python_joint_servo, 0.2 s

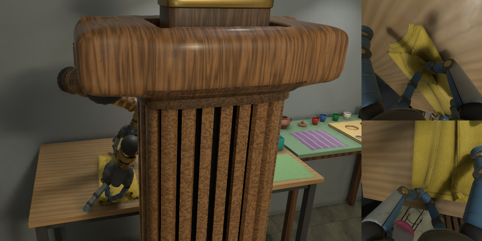R joints 2 67 -118 113 -149 70 86, 397 224 33, 29 31 -91, -67 -61 -42, 0, tips 0 -6 176, 140 0 160, 0 13 180, -140 0 160. L joints 17 79 -117 81 -110 84 -8, 704 132 46, 6 42 -91, 18 -90 -40, 22, tips 0 27 179, 140 0 161, 0 -15 179, -140 0 161. Torso joints 409. Base. Camera -889 321 872, 89 -28 -37, -29 -96 3
right.servo_j([0.035, 1.174, -2.064, 1.975, -2.596, 1.230, 1.505])
right.gripper.move(0.000)
right.move_thumb(0.000, -0.006, 0.176)
right.move_index(0.140, 0.000, 0.160)
right.move_middle(0.000, 0.013, 0.180)
right.move_ring(-0.140, 0.000, 0.160)
left.servo_j([0.298, 1.387, -2.047, 1.410, -1.915, 1.458, -0.142])
left.gripper.move(0.022)
left.move_thumb(0.000, 0.027, 0.179)
left.move_index(0.140, 0.000, 0.161)
left.move_middle(0.000, -0.015, 0.179)
left.move_ring(-0.140, 0.000, 0.161)
torso.move(0.409)
base.move(0.000, 0.000, 0.000)

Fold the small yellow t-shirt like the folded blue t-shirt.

right.gripper.move(0.010)
right.move_thumb(0.000, -0.010, 0.179)
right.move_index(0.140, 0.000, 0.161)
right.move_middle(0.000, 0.020, 0.181)
left.gripper.move(0.023)
left.move_thumb(0.000, 0.028, 0.179)
left.move_ring(-0.140, 0.000, 0.160)
